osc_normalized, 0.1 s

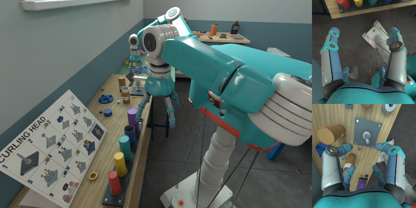R 175 -700 190, 0 1 -100, -31 95 1, 71, tips 0 -42 123, 42 0 123, 0 42 123, -42 0 123. L 418 -23 356, 0 0 -100, -1 -100 0, 126, tips 0 73 123, 73 0 123, 0 -73 123, -73 0 123. Base. Camera 643 312 663, -44 -69 -57, -85 53 2

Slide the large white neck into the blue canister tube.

[-0.072, -0.124, -0.012, 0.005, 0.000, -0.078, -0.13, 0.000, 0.000, 0.000, 0.000, 0.000, 0.000, 0.000, 0.000, 0.000, 0.000, 0.000, 0.000, 0.000, 0.000, 0.000, 0.000, 0.000, 0.000, -1.00, 0.000, 0.000, 0.000, 0.000, 0.000, 0.000, 0.000, 0.000, 0.000, 0.000, 0.000, 0.000, 0.000, 0.000, 0.000]
